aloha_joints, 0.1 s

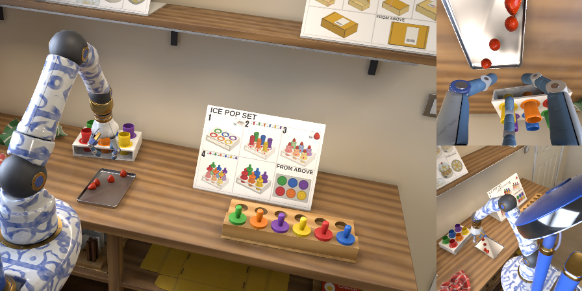R joints 12 32 16 108 -15 30 -48, 552 9 95, 20 2 -98, 48 87 11, 49, tips 0 -33 147, 28 16 147, -28 16 147. Torso joints 582. Base. Camera -800 -649 957, 86 17 -48, 23 -97 8
[0.210, 0.554, 0.275, 1.893, -0.254, 0.525, -0.838, 0.35, 0.000, -0.033, 0.147, 0.028, 0.016, 0.147, -0.028, 0.016, 0.147, 0.582, 0.000, 0.000, 0.000]

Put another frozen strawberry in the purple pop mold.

[0.204, 0.486, 0.206, 2.075, -0.250, 0.353, -0.726, 0.34, 0.000, -0.033, 0.147, 0.028, 0.017, 0.147, -0.028, 0.016, 0.147, 0.582, 0.000, 0.000, 0.000]
